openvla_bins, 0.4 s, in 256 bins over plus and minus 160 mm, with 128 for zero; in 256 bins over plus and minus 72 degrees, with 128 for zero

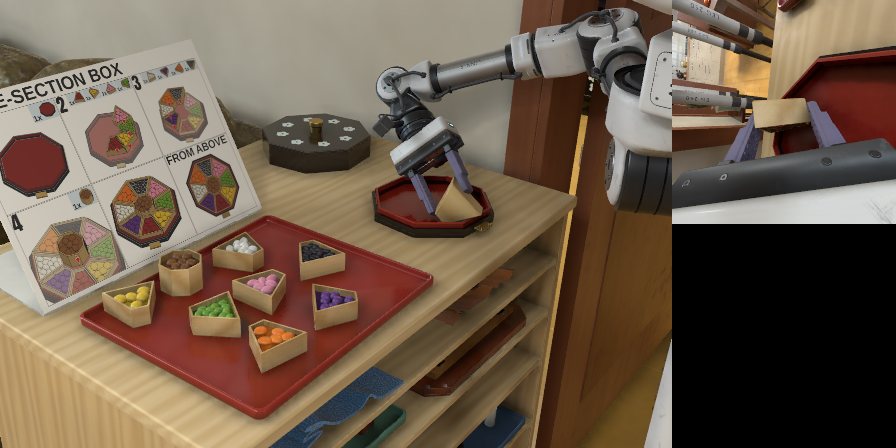R 182 -44 1360, 33 84 -43, -73 51 45, 58. Base. Camera 630, 1 -89 -46

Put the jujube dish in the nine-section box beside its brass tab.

128 124 126 129 128 128 118 128 128 128
